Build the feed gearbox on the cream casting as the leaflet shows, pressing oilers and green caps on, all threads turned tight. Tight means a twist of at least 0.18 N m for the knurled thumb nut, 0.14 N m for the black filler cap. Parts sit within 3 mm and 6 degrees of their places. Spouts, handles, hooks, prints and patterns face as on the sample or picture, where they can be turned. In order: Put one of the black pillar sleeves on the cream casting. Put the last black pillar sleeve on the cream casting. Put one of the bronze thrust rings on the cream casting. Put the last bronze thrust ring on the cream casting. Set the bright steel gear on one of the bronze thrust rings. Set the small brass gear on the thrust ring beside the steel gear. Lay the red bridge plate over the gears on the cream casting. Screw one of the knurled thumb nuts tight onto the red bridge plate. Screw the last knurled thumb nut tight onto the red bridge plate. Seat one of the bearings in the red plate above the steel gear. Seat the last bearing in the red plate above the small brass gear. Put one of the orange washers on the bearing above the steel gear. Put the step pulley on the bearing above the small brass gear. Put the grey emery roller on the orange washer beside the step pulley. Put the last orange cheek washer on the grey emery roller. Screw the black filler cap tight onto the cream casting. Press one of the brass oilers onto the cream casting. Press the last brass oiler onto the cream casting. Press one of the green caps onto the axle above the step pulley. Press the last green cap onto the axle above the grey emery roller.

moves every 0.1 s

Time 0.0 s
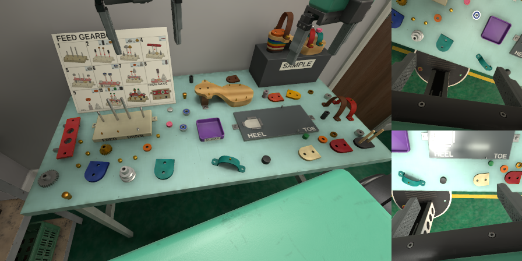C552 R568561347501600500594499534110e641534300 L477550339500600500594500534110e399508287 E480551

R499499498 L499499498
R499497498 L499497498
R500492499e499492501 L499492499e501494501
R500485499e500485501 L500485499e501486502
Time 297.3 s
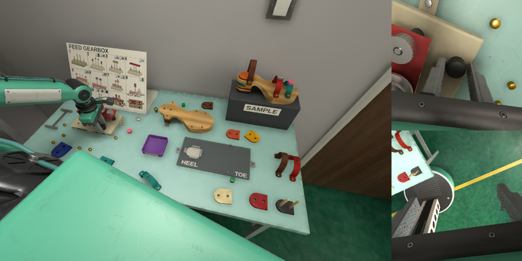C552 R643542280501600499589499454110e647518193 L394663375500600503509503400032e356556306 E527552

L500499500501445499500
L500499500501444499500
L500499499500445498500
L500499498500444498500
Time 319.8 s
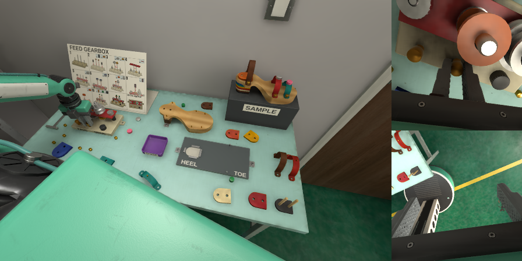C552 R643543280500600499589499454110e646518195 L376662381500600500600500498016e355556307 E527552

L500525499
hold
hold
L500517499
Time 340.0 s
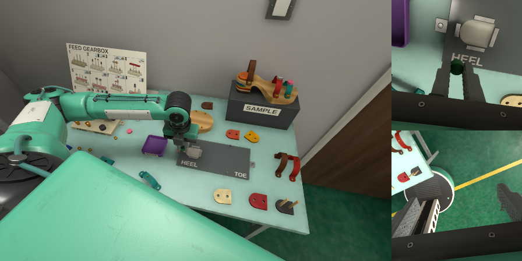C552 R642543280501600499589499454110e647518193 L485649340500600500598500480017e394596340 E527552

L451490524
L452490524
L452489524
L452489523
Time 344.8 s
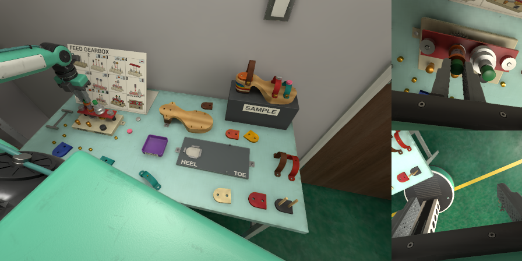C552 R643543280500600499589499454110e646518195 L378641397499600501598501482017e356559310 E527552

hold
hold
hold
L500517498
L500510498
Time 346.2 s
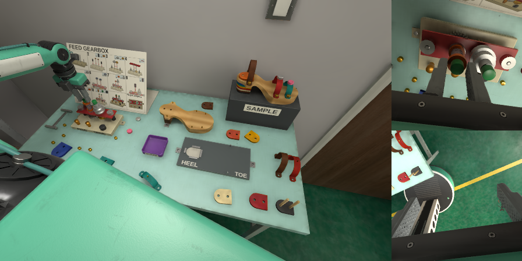C552 R643542280501600499589499454110e647518193 L379639395500600500598500481027e357558307 E527552

L501499498
L501492498
L500479498
L498468490500500500540
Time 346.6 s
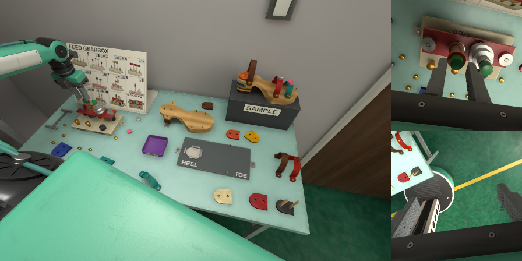C552 R643543280501600499589499454110e647518193 L379635395500600500598500481027e356557306 E527552

L495466475500500500540
L493470464500500500531e489476469
L491478457e490474465
L492487460e492478466
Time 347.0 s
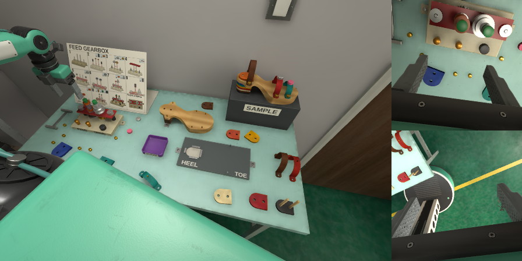C552 R643543280501600499589499454110e647518193 L376623382500600500598500481080e352546294 E527552

L493492469e496482476
L496495482e498490486
L499498493
L500499498
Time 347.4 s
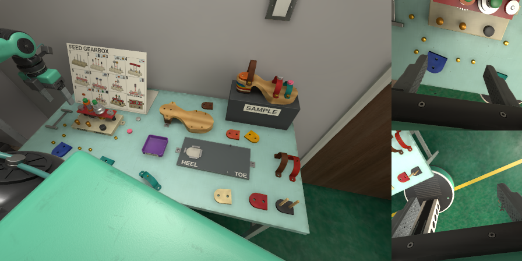C552 R643543280501600499589499454110e647518194 L374621373500600500598500481080e351541286 E527552

hold
hold
hold
hold
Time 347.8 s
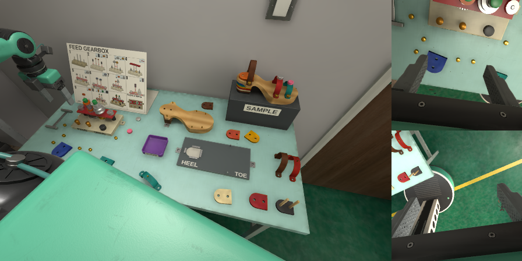C552 R643543280501600499589499454110e647518193 L374621373500600500598500481080e351541286 E527552

hold
hold
hold
hold
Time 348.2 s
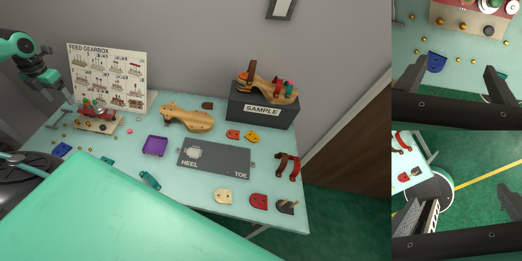C552 R643543280501600499589499454110e647518193 L374621373500600500598500481080e351541286 E527552

hold
hold
hold
hold
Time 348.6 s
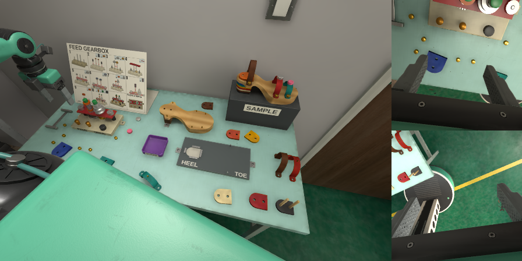C552 R643543280501600499589499454110e647518193 L374621373500600500598500481080e351541286 E527552

done
